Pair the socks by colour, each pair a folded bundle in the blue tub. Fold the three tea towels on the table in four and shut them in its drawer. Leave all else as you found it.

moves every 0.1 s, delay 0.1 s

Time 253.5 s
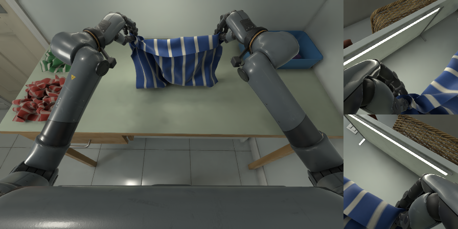C561 R543584378475574562472433569000t513542622i524550625m506557623r487550621e600602260 L465584378531574559465567434000t517459622i525441624m506444627r487449621e410608263 E500560

L500500500
R499499499
hold
hold
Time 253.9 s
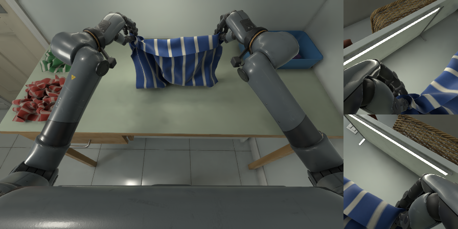C561 R542584378475574562472433569000t513542622i524550625m506557623r487550621e599602260 L465584378531574559465567434000t517459622i525441624m506444627r487449621e410608263 E500560

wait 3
R500497499 L499497499
R501494497 L499494498
R503489495500499500500 L498489496501501500500
R504485494500498500500 L497485494
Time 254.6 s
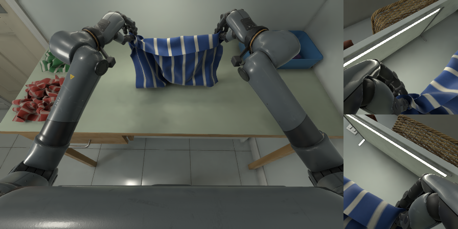C561 R543581376475574562472433569000t513542622i524550625m506557623r487550621e601600260 L464581377532574559465567435000t517459622i525441624m506444627r487449621e409608263 E500560

R505483493500498500500 L497483493500502500500
R505483493500498500500 L497483493
R503488494 L497487495500501500500
R502492496 L498492497
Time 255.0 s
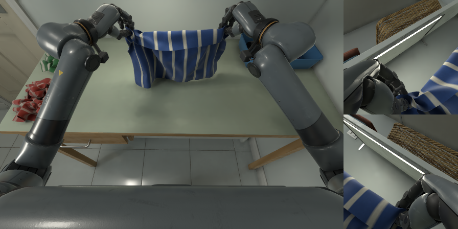C561 R545575374473574561470433568000t513542622i524550625m506557623r487550621e605596260 L463575375533574559463567436000t517459622i525441624m506444627r487449621e406605264 E500560

R501496499 L499496499
hold
hold
hold
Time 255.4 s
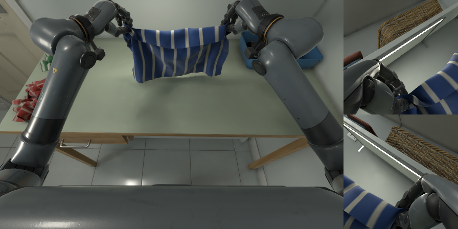C561 R545574373473574561470433568000t513542622i524550625m506557623r487550621e606596260 L463574374533574558463567436000t517459622i525441624m506444627r487449621e405605265 E500560

hold
R500500500 L500500500
R500500502 L500500502 B498500500
R500500504 L500500504 B496500500
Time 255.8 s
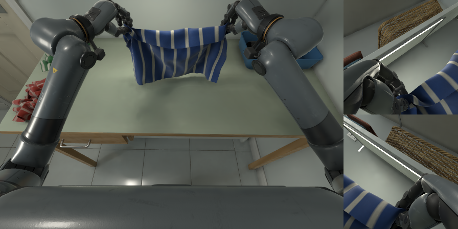C561 R545574374473574561470433568000t513542622i524550625m506557623r487550621e606596260 L463574375533574558463567436000t517459622i525441624m506444627r487449621e405605265 E500560

R500499506 L500499506 B494500500
R500499508 L500499508 B491500500
R500500510 L500500510 B489500500
R500499511 L500500511 B488500500
